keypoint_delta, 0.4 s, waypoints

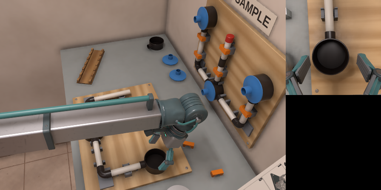R 55 748 440, -40 91 -12, -28 0 96, 92. Base. Camera 1662, 1 72 69, 100 -1 0

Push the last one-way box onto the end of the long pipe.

R432473653547516510545515518 B500500500
